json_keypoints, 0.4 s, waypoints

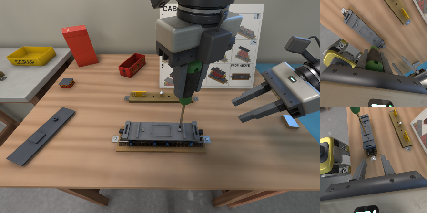R 339 -202 132, 3 71 -71, 100 -5 0, 43. L 326 -55 212, 0 -1 -100, 46 -89 1, 32. Base. Head 0 48. Camera 119 0 387, 67 0 -74, 0 -100 0
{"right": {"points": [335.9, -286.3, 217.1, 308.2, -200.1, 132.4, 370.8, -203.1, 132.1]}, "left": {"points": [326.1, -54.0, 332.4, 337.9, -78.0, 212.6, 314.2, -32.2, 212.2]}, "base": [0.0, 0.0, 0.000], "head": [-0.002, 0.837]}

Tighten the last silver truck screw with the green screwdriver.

{"right": {"points": [336.1, -286.1, 216.9, 308.5, -199.9, 132.1, 371.0, -202.9, 131.8]}, "left": {"points": [327.4, -54.5, 316.2, 337.9, -73.1, 196.3, 316.8, -36.9, 196.1]}, "base": [-0.2, 0.0, 0.000]}
